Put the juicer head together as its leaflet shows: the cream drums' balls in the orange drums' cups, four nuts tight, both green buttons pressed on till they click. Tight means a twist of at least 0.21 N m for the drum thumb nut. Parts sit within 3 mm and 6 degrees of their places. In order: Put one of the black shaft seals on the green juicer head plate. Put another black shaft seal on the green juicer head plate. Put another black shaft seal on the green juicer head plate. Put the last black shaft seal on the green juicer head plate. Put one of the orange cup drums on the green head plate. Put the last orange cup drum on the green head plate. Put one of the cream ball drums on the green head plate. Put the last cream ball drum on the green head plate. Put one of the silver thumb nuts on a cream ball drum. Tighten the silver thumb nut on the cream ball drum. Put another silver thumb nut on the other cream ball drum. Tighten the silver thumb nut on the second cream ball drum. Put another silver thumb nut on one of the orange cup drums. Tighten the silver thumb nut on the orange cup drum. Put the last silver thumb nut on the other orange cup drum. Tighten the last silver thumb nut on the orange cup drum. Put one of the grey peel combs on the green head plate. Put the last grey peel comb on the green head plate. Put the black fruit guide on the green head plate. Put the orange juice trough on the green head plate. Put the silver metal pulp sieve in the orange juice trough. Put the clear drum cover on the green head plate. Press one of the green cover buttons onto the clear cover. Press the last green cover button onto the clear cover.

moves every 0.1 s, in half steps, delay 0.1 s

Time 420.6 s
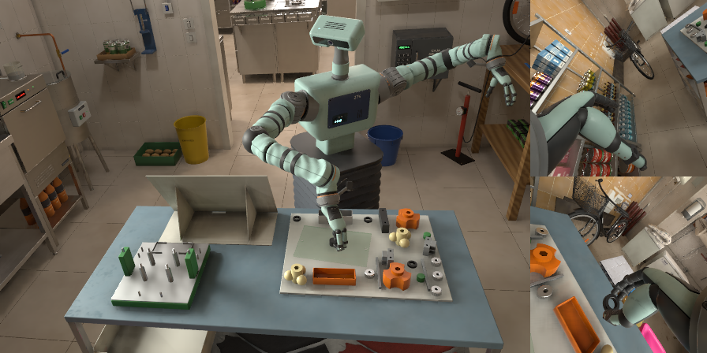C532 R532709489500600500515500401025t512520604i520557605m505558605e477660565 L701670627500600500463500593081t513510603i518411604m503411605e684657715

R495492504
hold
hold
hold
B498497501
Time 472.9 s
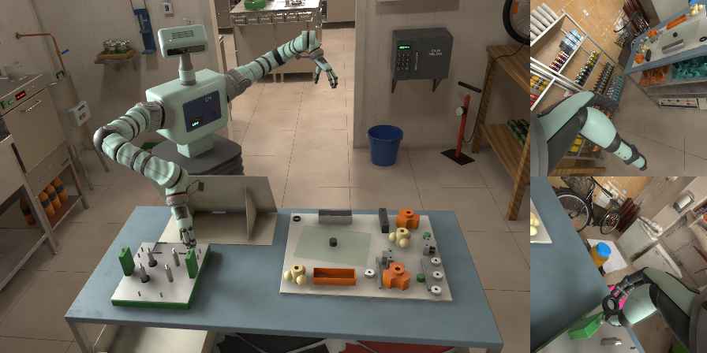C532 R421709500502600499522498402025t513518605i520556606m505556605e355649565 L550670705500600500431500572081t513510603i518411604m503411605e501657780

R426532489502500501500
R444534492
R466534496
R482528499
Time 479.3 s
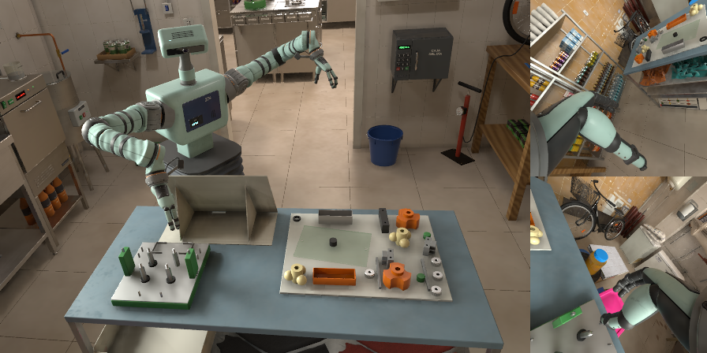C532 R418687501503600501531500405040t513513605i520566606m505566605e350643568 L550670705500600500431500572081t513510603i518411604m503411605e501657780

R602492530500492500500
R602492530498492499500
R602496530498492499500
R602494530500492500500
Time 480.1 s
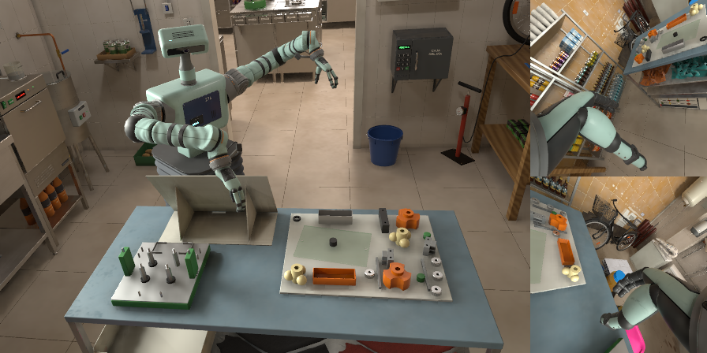C532 R464685513502600501542501409040t513513605i520566606m505566605e386642567 L550670705500600500431500572081t513510603i518411604m503411605e501657780

R598494535498492499500
R594496542498492499500
R585496558498494499500
R572498573498494499500
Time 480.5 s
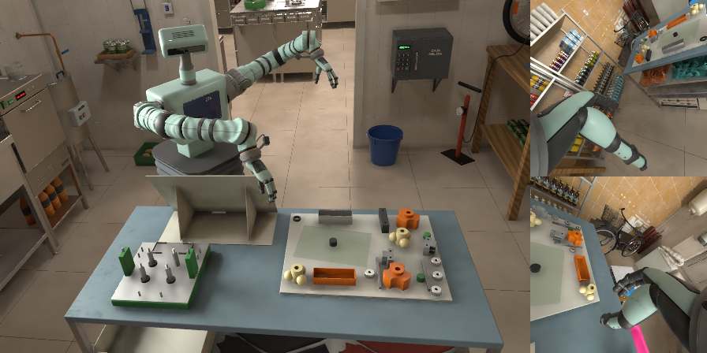C532 R486685521501600501547501412040t513513605i520566606m505566605e408645575 L550670705500600500431500572081t513510603i518411604m503411605e501657780

R554502587499492498500
R539502595499492498500
R527504600500492500500
R522506602502492501500
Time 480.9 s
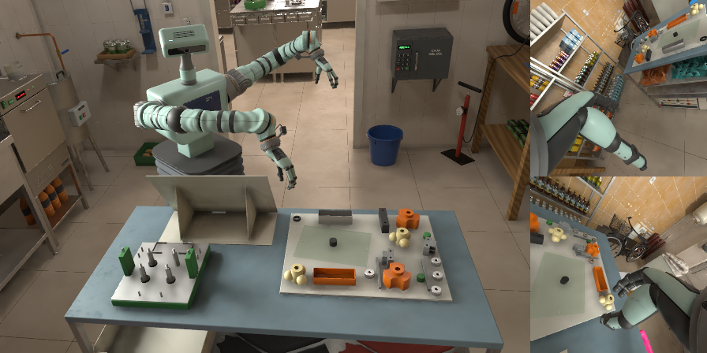C532 R500685540501600500552499415040t513513605i520566606m505566605e414643580 L550670705500600500431500572081t513510603i518411604m503411605e501657780

R520514602502492501500
R520526597500492500500
R516552582500492500500
R511576562502492501500e520542502
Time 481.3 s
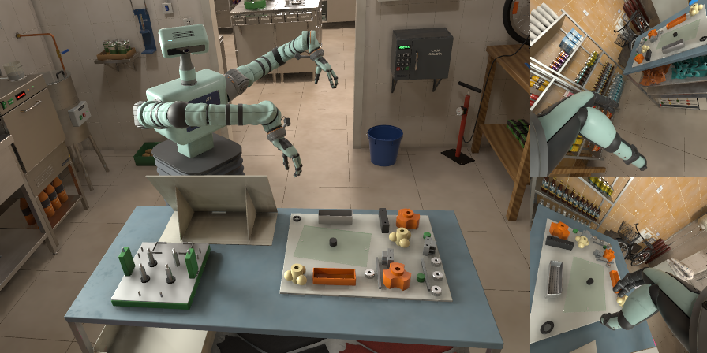C532 R505689562501600500557499418040t513513605i520566606m505566605e416640583 L550670705500600500431500572081t513510603i518411604m503411605e501657780

R504592535502492501500
R500600515500492500500
R497598503500492500500
R498594501500492500500
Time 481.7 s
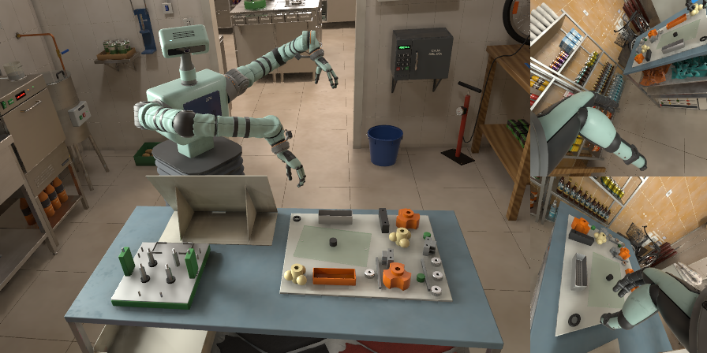C532 R507706571500600500561500421040t513513605i520566606m505566605e419650582 L550670705500600500431500572081t513510603i518411604m503411605e501657780

R496580501500494500500
R496564501500496500500
R496548501
R496534499501498498500
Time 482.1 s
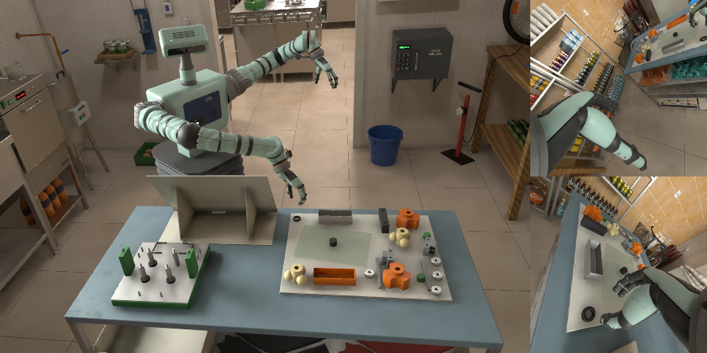C532 R507726571500600500565500424040t513513605i520566606m505566605e420661582 L550670705500600500431500572081t513510603i518411604m503411605e501657780

R496520499
R498508499
hold
R496498501
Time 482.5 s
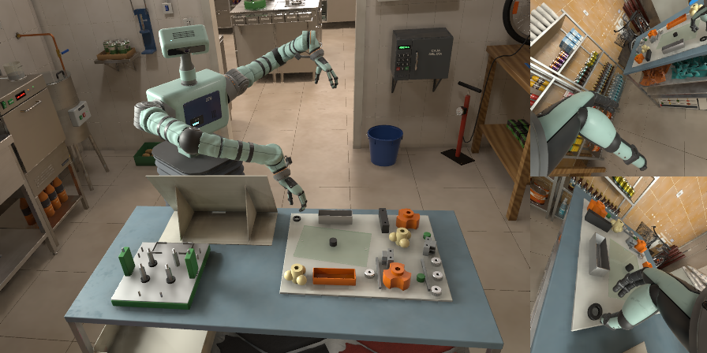C532 R507733571500600500566500425040t513513605i520566606m505566605e420665583 L550670705500600500431500572081t513510603i518411604m503411605e501657780

hold
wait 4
R496496499
hold
hold
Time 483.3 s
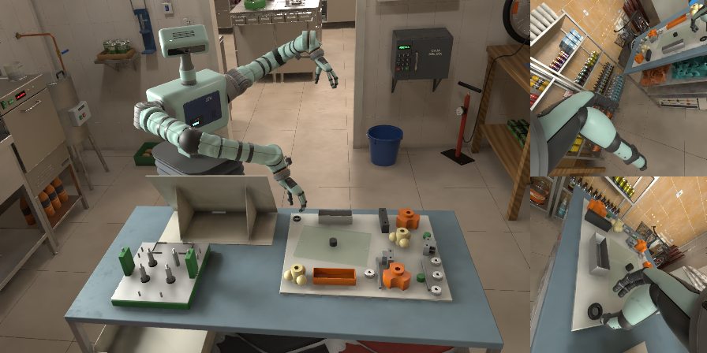C532 R507733571500600500566500425040t513513605i520566606m505566605e420665582 L550670705500600500431500572081t513510603i518411604m503411605e501657780

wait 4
R494516500
R493538502498498499500
R493546502
R496544501
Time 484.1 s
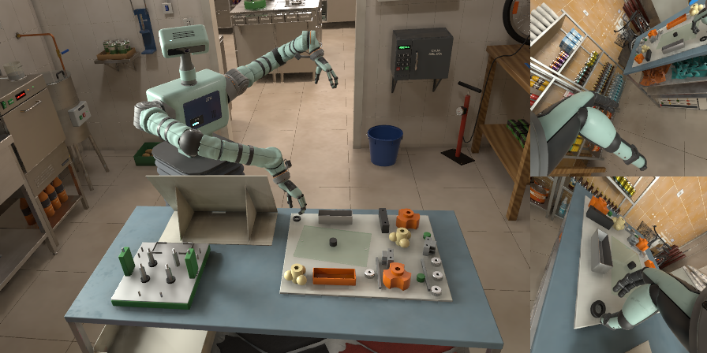C532 R507738571500600500566500425040t513513605i520566606m505566605e420668583 L550670705500600500431500572081t513510603i518411604m503411605e501657780

R496536501500500500500
R496524501
R498510501
hold
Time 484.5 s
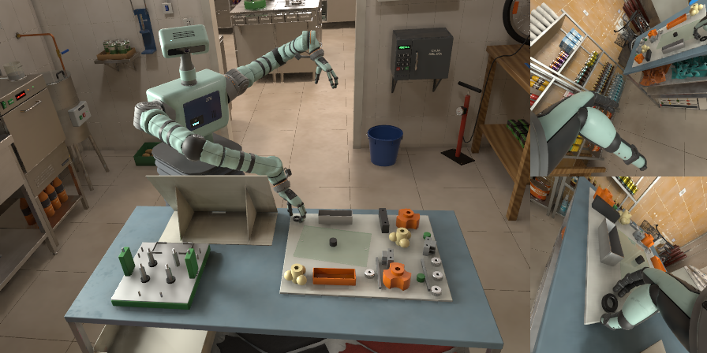C532 R506746571500600500567500425040t513513605i520566606m505566605e421673584 L550670705500600500431500572081t513510603i518411604m503411605e501657780

hold
R496500501i500500499
Rt500503500i500496499m500497500
Rt500505500i500494500m500495500
R498500499t500505500m500495500
Rt500505500i500496500m500495500
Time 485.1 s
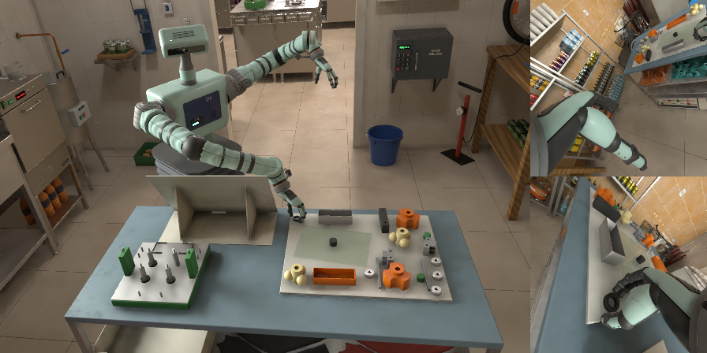C532 R506747571500600500567500425037t513514605i520563605m505564605e421673584 L550670705500600500431500572081t513510603i518411604m503411605e501657780

Rt500505500i500494500m500495500
R496494499t500505500i500494500m500495500
R496488499t500506500i500495500m500495500
R498480499t500501500i500499500m500495500
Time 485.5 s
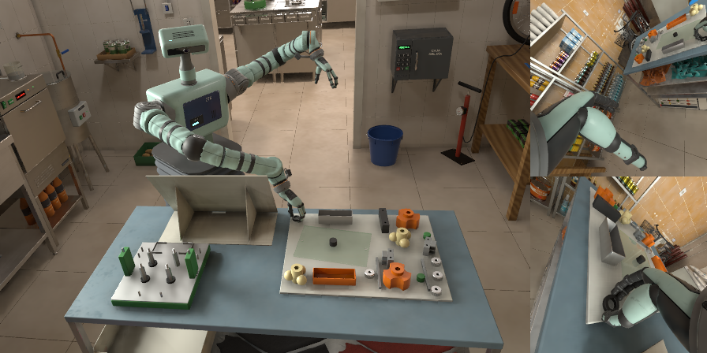C532 R506746571500600500567500425027t513518605i520557606m505558605e421673584 L550670705500600500431500572081t513510603i518411604m503411605e501657780

R498474501t500504499i500497499m500499499
R498472501t500505499
R496476501m500500499
R496484499t501505499
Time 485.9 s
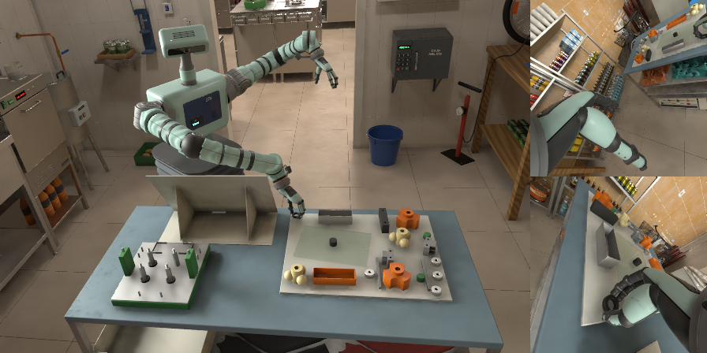C532 R506743571500600500567500425025t512518605i520556606m505556605e421670583 L550670705500600500431500572081t513510603i518411604m503411605e501657780

hold
hold
hold
R498470501
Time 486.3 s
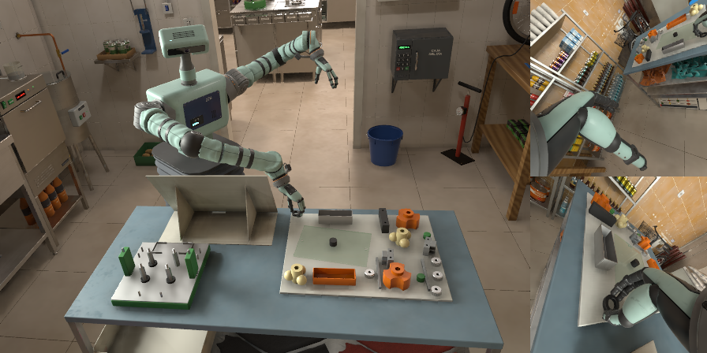C532 R506741571500600500567500425025t513519605i520556605m505557605e421669583 L550670705500600500431500572081t513510603i518411604m503411605e501657780

R498442501500502500500e495472494
R496420501500504500500
R496406499500506500500
R496398493
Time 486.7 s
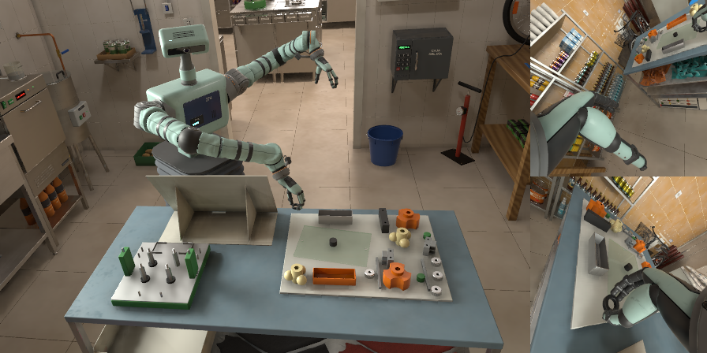C532 R506730571500600499565499424025t513519605i520556605m505557605e419663582 L550670705500600500431500572081t513510603i518411604m503411605e501657780

R495394482502504501500
R490402462502506501500
R488414442500506500500
R485434423500506500500
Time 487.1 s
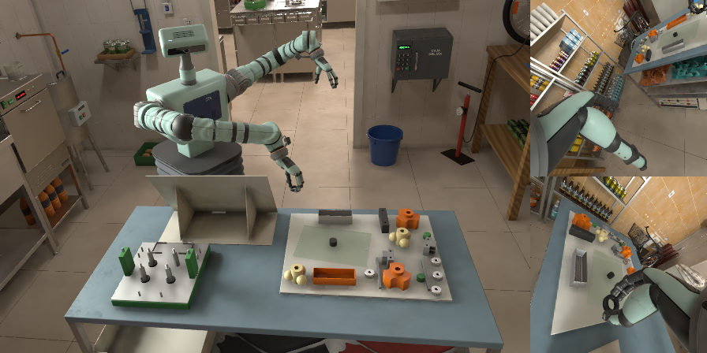C532 R506708567500600500562500422025t513519605i520556605m505557605e417650581 L550670705500600500431500572081t513510603i518411604m503411605e501657780

R481454407500506500500
R479474400500506500500
R478488398
R469494399498504499500
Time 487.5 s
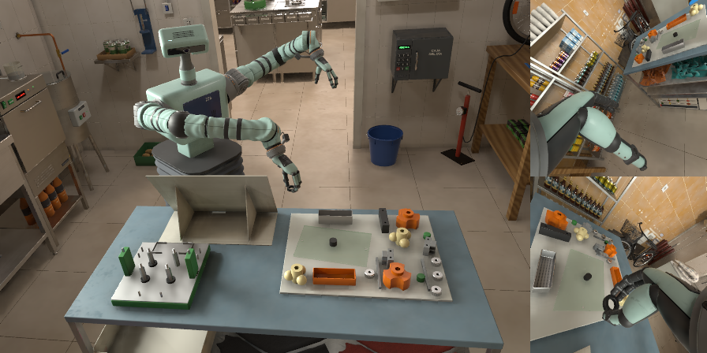C532 R503698547500600501559501419025t513519605i520556605m505557605e415648580 L550670705500600500431500572081t513510603i518411604m503411605e501657780

R455498404498506499500
R437500415498506499500
R421502429498506499500
R407502448
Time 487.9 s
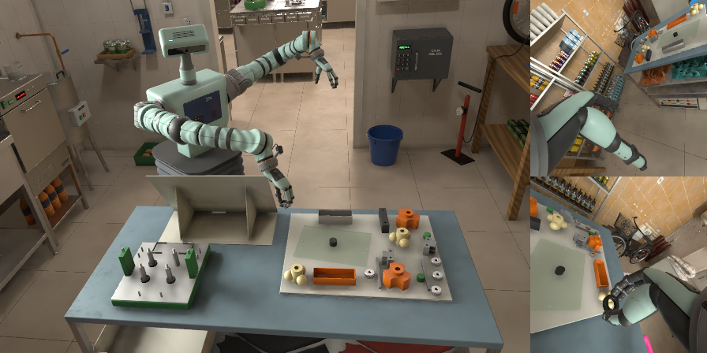C532 R494698526500600501556501417025t513519605i520556605m505557605e413652577 L550670705500600500431500572081t513510603i518411604m503411605e501657780

R397504466498504499500e400496450
R393508481e391496458
R392508491e394488469
R390508497502500501500
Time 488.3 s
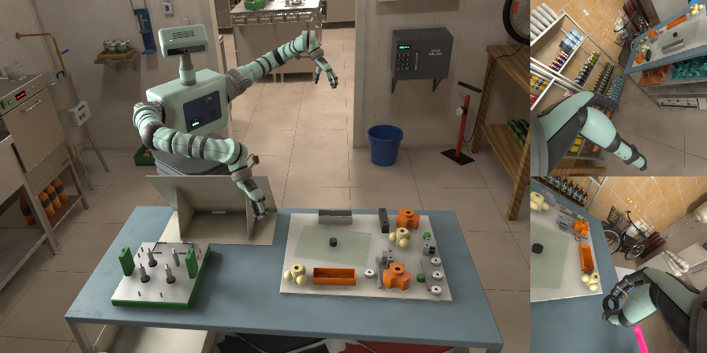C532 R473700517500600499554499416025t513519605i520556605m505557605e391650567 L550670705500600500431500572081t513510603i518411604m503411605e501657780

R392506500
R390508499
R390510497
R390508497
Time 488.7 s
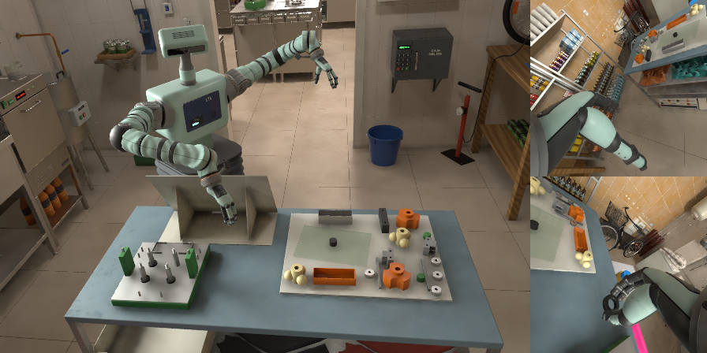C532 R449702516500600499554499416025t513519605i520556605m505557605e368648564 L550670705500600500431500572081t513510603i518411604m503411605e501657780

R393508496
R393512496
R396518499
R402528499
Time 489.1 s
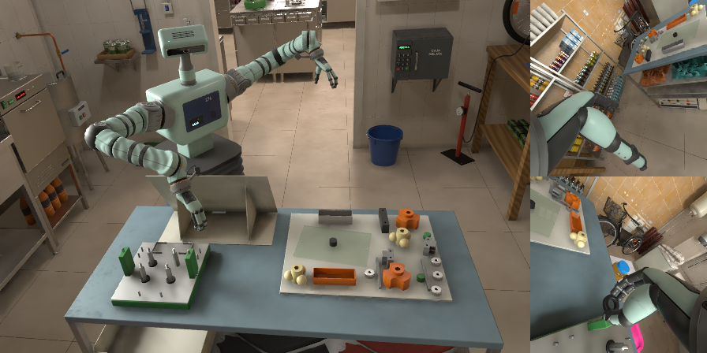C532 R426705515500600499554499416025t513519605i520556605m505557605e347647567 L550670705500600500431500572081t513510603i518411604m503411605e501657780

R415538498
R436546498
R458548500502500501500
R477542500
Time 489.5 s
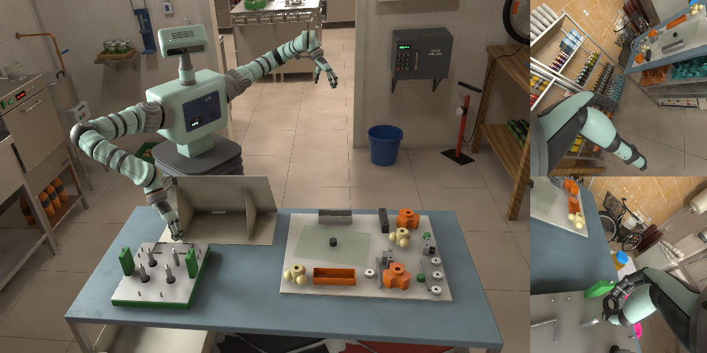C532 R408713514500600499554499416025t513519605i520556605m505557605e335648572 L549669705500600500431500572081t513510603i518411604m503411605e501657780

R491532502
R497520503
R498508501
hold
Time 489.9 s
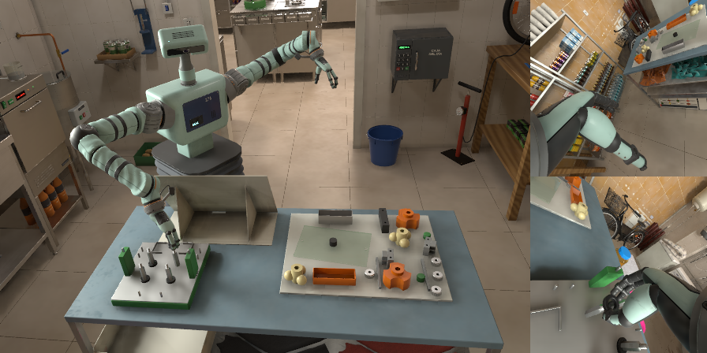C532 R405721514500600500554500416025t513519605i520556605m505557605e335650572 L550670705500600500431500572081t513510603i518411604m503411605e501657780

hold
hold
hold
R501498502
hold
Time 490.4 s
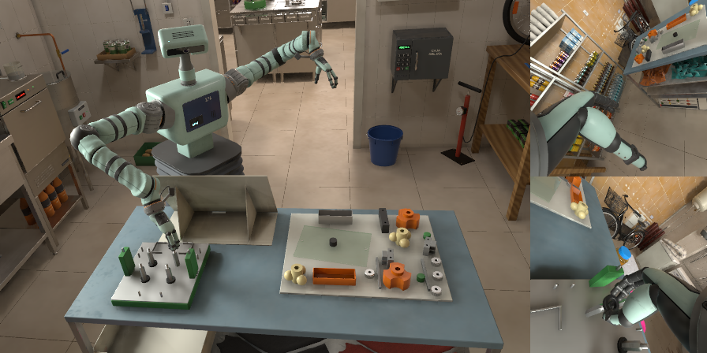C532 R405721514500600500554500416025t513519605i520556605m505557605e335650572 L550670705500600500431500572081t513510603i518411604m503411605e501657780

hold
R499496502
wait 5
R498504501
R496510501
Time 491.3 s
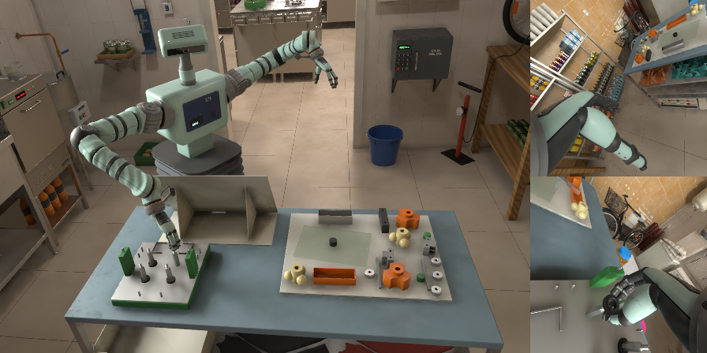C532 R405721514500600500554500416025t513519605i520556605m505557605e335650572 L550670705500600500431500572081t513510603i518411604m503411605e501657780

R496514501
R498514501
R498514501
R498514501
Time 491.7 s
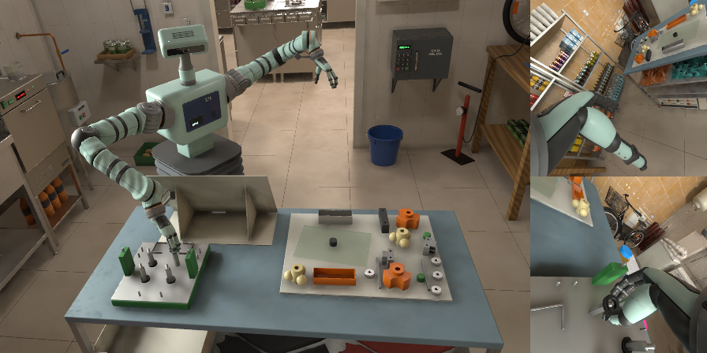C532 R405725514500600500554500416025t513519605i520556605m505557605e336651571 L550670705500600500431500572081t513510603i518411604m503411605e501657780

R498514501
R498516501
R499518502
R499524502
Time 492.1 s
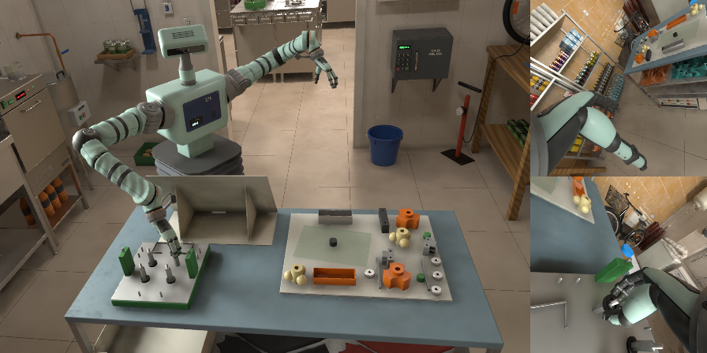C532 R405729514500600500554500416025t513519605i520556605m505557605e336653570 L550670705500600500431500572081t513510603i518411604m503411605e501657780

R498528501
R498530501
R499530502
R499528502
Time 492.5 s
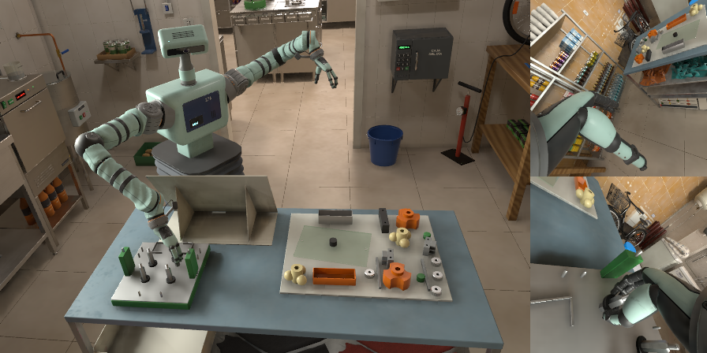C532 R405736514500600500554500416025t513519605i520556605m505557605e338656569 L550670705500600500431500572081t513510603i518411604m503411605e501657780

R498520501
R498512501
R499508502
R499504502
